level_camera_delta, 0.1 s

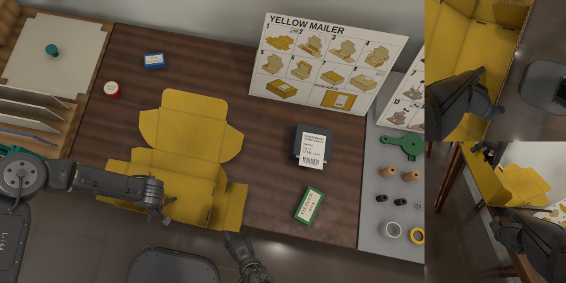R 70 1044 -35, -1 100 10, -40 -9 91, 0, tips 36 68 75, 21 121 79, 5 30 61, -7 28 55, -17 29 51. L -184 1006 57, -44 74 -51, -49 -67 -55, 46, tips 11 -20 104, 21 -126 73, 4 -30 60, -8 -28 54, -17 -29 51. Base. Camera 1830, 0 96 29, 100 0 0

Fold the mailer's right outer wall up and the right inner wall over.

R496476511487482493500i500504496m500499501r500500501l501500501 L494509497494501507482t505485498i510507509m500500500r500500501l501500500 B500500500
